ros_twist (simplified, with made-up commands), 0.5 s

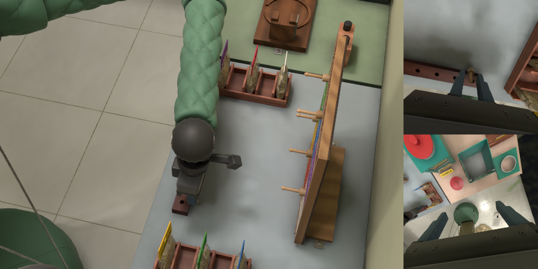R 694 -258 1227, 0 0 -100, 0 -100 0, 110. L 600 236 801, 0 0 -100, 19 -98 0, 27. Base. Camera 901 -349 1950, -25 52 -81, 90 43 -1

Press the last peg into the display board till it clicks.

right_twist: {linear: {x: 0.000, y: 0.000, z: 0.000}, angular: {x: 0.00, y: 0.00, z: 0.00}}
right_gripper: {position: 0.110}
left_twist: {linear: {x: 0.000, y: -0.001, z: -0.019}, angular: {x: 0.00, y: -0.01, z: 0.00}}
left_gripper: {position: 0.027}
cmd_vel: {linear: {x: 0.000, y: 0.000}, angular: {z: 0.000}}
